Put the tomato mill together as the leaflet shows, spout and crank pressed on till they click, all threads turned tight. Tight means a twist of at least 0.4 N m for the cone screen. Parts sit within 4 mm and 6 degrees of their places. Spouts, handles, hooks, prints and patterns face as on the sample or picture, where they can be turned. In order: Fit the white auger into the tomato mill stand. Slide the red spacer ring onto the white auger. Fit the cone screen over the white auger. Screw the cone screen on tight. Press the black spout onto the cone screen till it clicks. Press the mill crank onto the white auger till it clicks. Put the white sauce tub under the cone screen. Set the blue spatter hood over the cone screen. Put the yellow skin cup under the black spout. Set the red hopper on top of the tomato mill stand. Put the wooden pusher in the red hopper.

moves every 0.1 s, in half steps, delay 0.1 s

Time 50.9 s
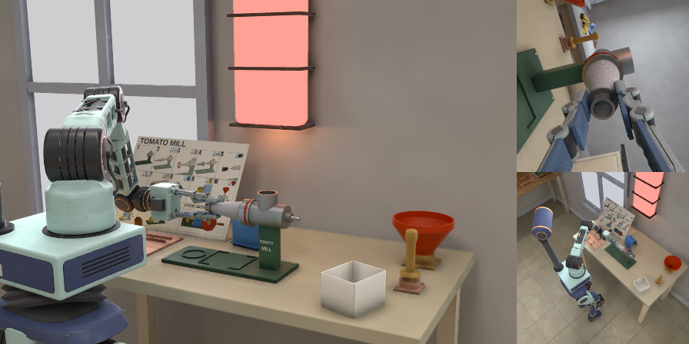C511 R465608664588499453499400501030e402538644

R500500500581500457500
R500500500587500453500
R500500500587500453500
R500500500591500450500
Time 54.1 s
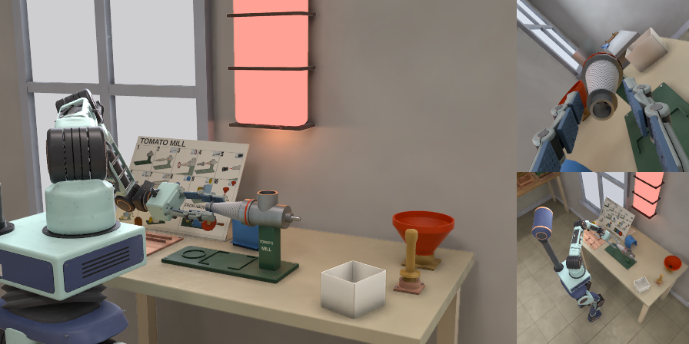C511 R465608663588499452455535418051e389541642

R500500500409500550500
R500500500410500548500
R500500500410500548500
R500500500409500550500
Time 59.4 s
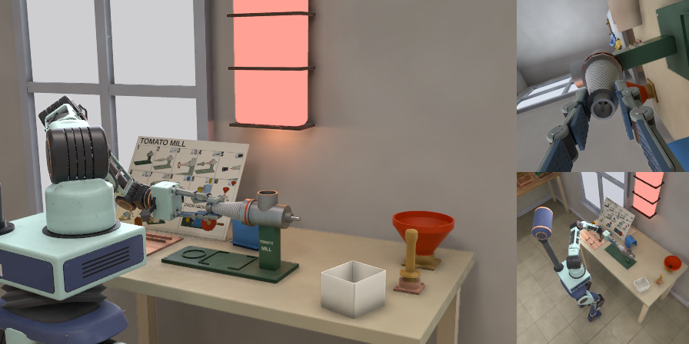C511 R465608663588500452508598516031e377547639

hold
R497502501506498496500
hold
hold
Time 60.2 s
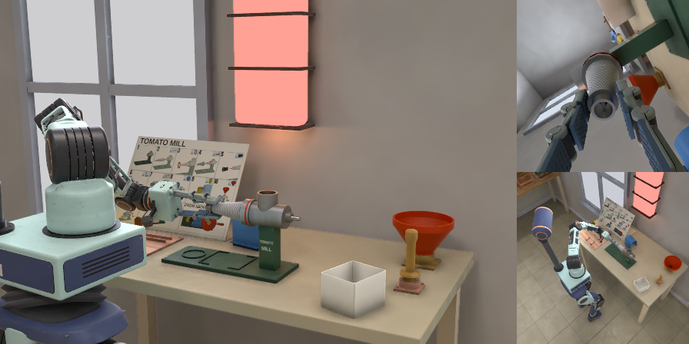C511 R465608663588501453513595526043e375547639

R502500501
hold
R497500501
R482500509
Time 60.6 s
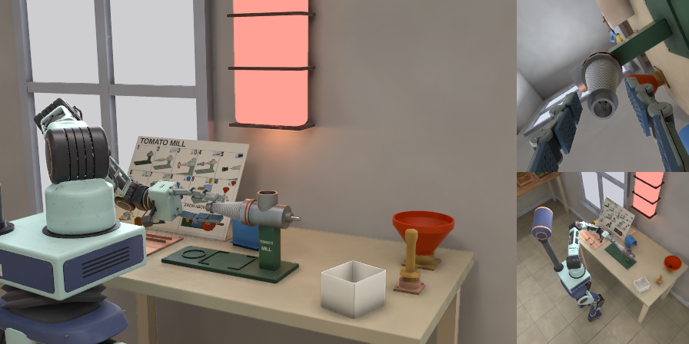C511 R465608663588501453514595527055e375547639

R462500519
R438500532
R422496542502498505500
R417490542508494515500
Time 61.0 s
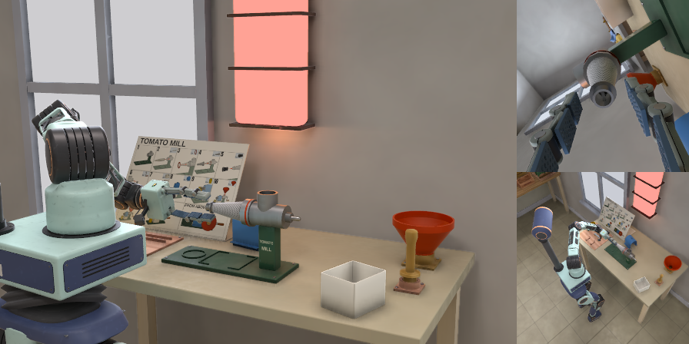C511 R455608669588502453513595527055e373549638

R420484537515490525511
R425484535517490528500
R428488534517490530500
R431494533517488530500
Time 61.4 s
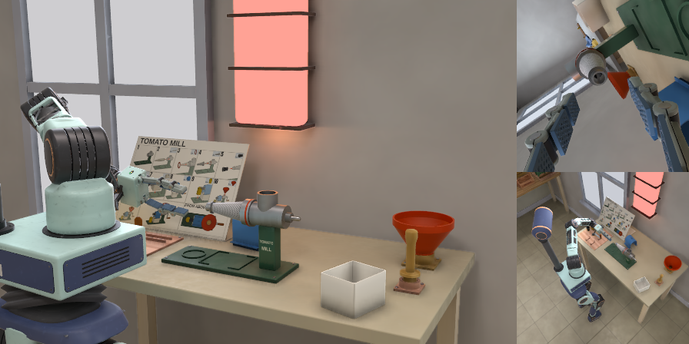C511 R440605676589519459496593536067e369539635

R428494534517488530500
R426498533517490530500
R427500536517488530500
R429502532517488528500
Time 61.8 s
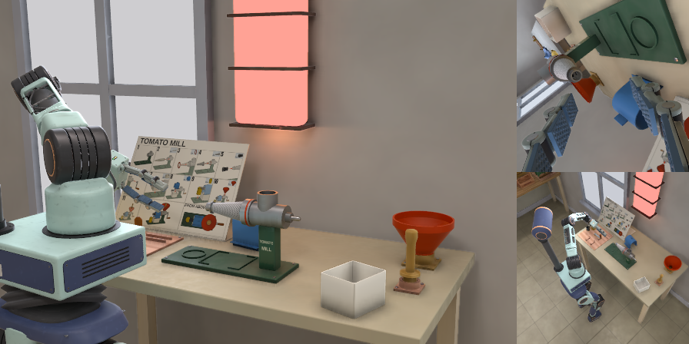C511 R422604684584547473469583547066e366523629

R429506532517490528500
R428508534517490530500
R427510536517488530500
R425512535518488531500
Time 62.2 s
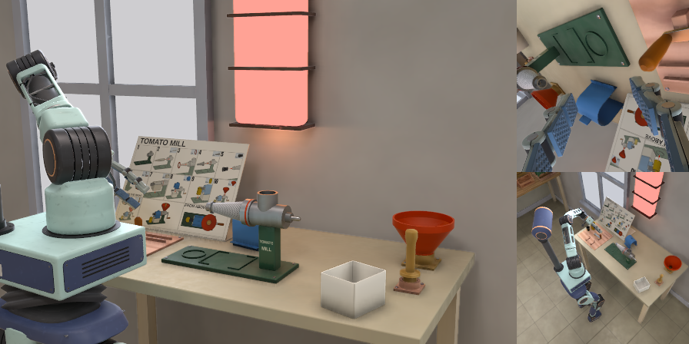C511 R406606692573567487448567553066e366515625

R428512534518488531500
R428514534517488530500
R428516534517488530500
R428518534517488530500
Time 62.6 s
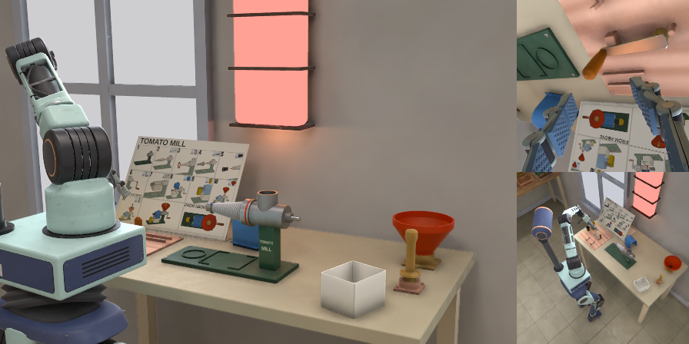C511 R390609699557582503430546555066e367509622

R428516534517490530500
R426518533518488531500
R425516535518488531500
R425522535517488530500
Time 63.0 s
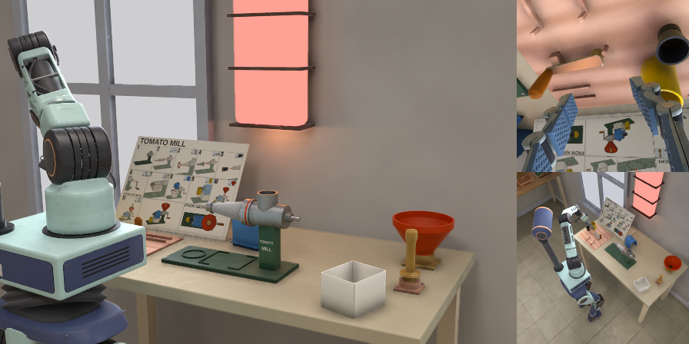C511 R376612706539591516419526553066e369506621

R434528535516490528500
R452536526512492521500
R474536516507494512500
R491524509504498506500
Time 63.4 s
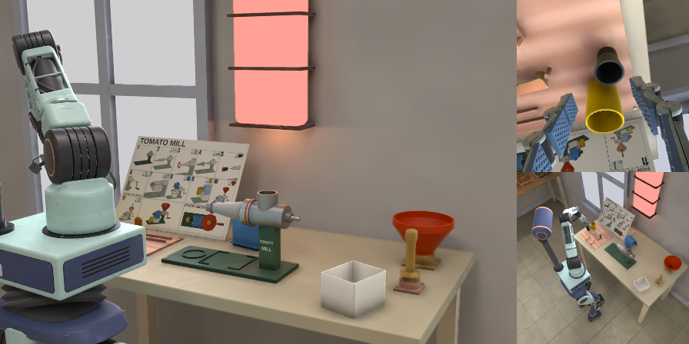C511 R362619713519594529412503548066e371507622

hold
R501500498
hold
R500504500
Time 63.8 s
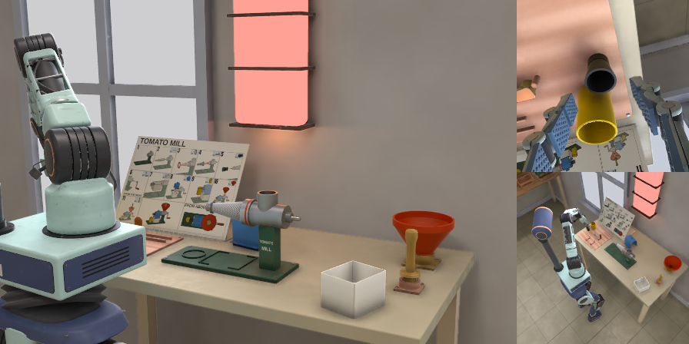C511 R361621714517594530412501548066e371507623

R503518504
R504538506
R505548507
R505546507
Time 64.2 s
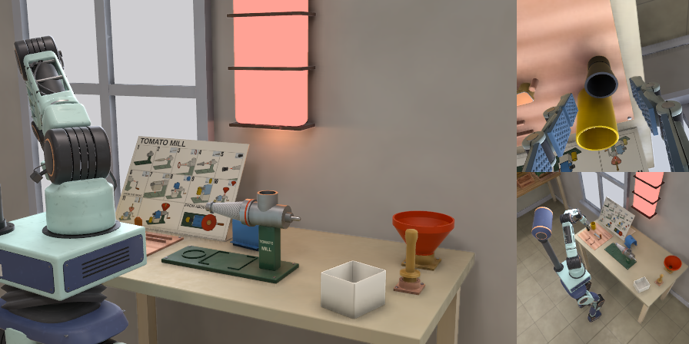C511 R362626715517594530412501548066e370512625

R502528505
R499512502
hold
hold
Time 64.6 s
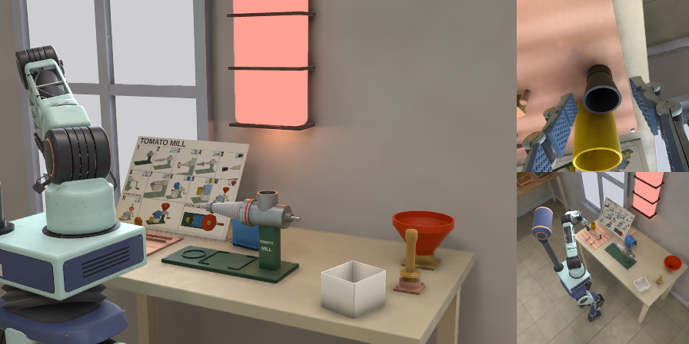C511 R362632715517594530412501548066e370514626

R500500500500498500460
R500500500500498500460
R502500501500500500460
R500500500500500500460
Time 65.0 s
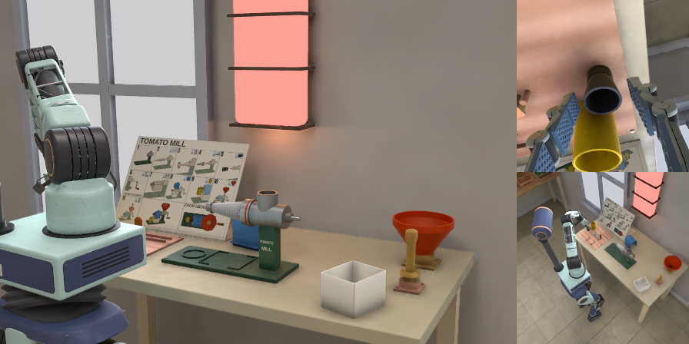C511 R362632715517594530412501547049e370514626

R500500500500500500460
R500500500500500500490
R500500500500500500490
R500500500500500500490
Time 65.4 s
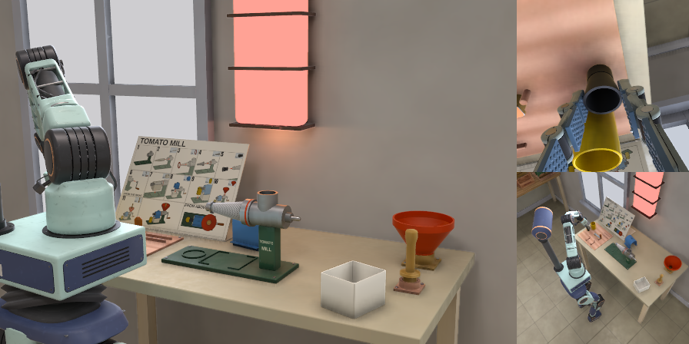C511 R362632715517594530412501547039e370514626

hold
hold
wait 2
R500480500
R501456498498500499500
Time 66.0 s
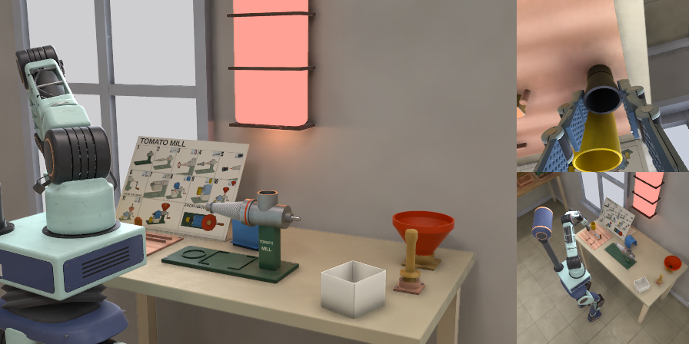C511 R362630716517594530412501547039e370513626

R511432490493498497500
R523424480487492494500
R537440469478488490500
R547464463472486484500
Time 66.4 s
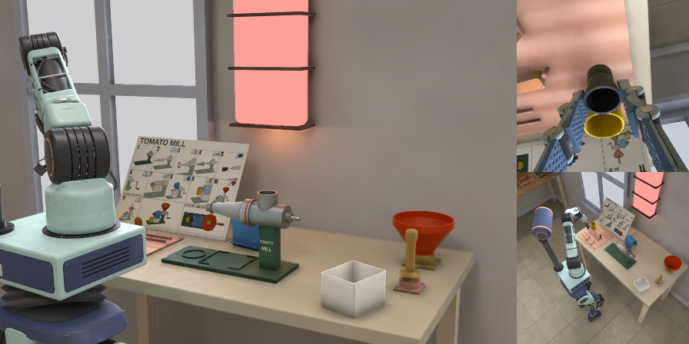C511 R365617712519595525410506543039e373506623

R548482461470486483500
R550486460470484483500
R551488463470484483500
R553490464470486483500
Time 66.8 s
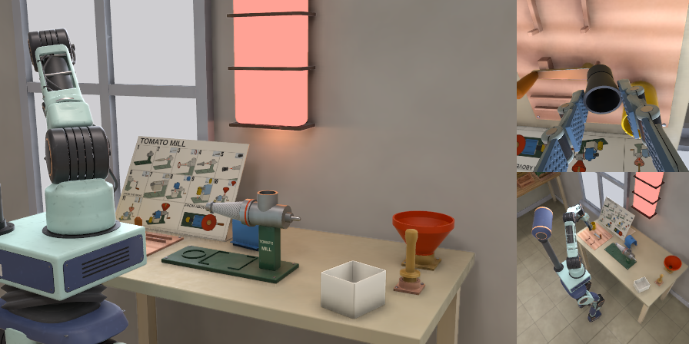C511 R378612703530595504408528527039e379505625

R553490464470486483500
R554488466470484483500
R556490467470484483500
R555492469470484483500
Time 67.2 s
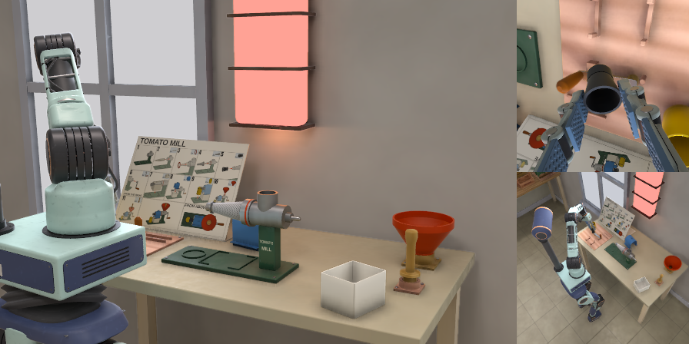C511 R388610696540591490409541511039e380507627

R557492470470484483500
R558492472472484484500
R559492475472484484500
R559492475471484482500
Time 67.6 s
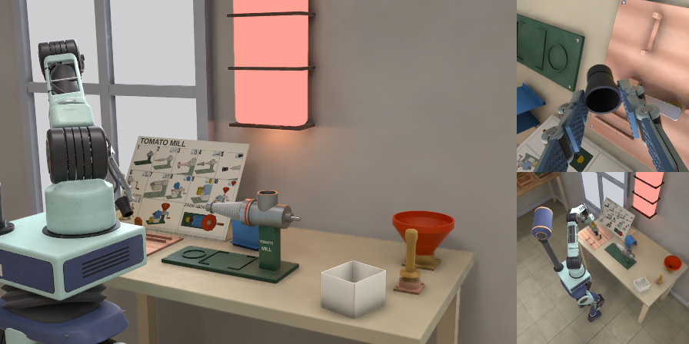C511 R402608689554581475416552487039e382511630

R559494475471484482500
R560494478470484483500
R561494480470486483500
R561496483472486484500
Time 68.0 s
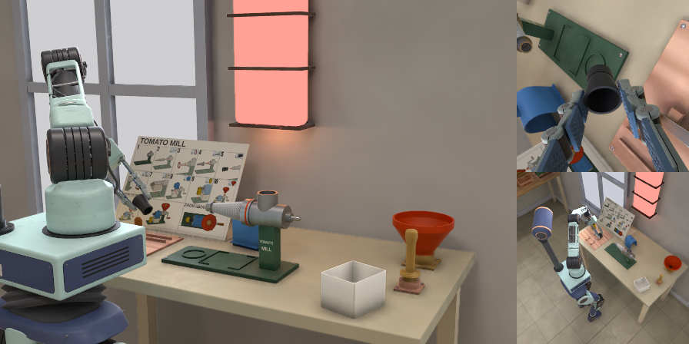C511 R413606684565568466424557468039e382515632

R561498483472484484500
R561496483472484484500
R562496486470484483500e494526508
R562498486472484484500
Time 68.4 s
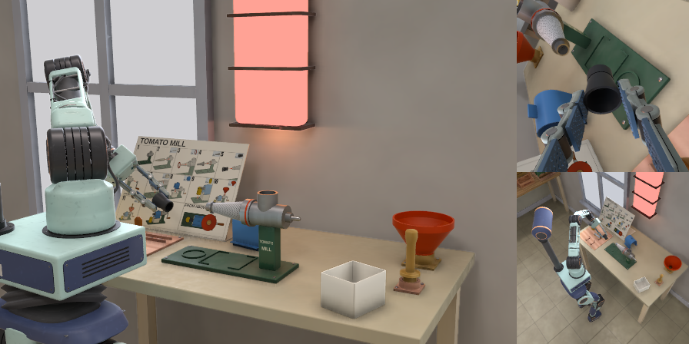C511 R429605680578550461437555445039e382521635

R561500485476486486500
R558500486481488489500
R555504482486492491500
R551506478492496494500
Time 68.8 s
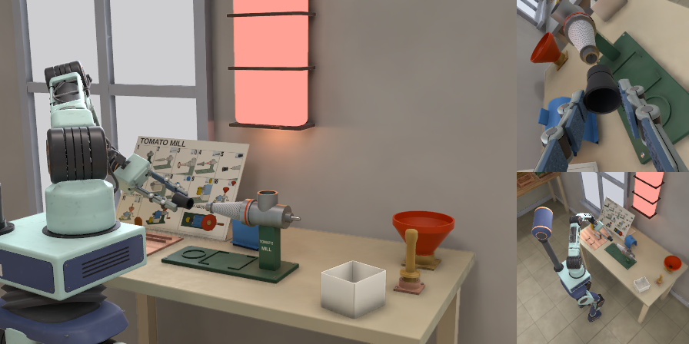C511 R440606677584537462447551432039e383524636

R546506478496498498500
R536504482
R519502489
R506500496
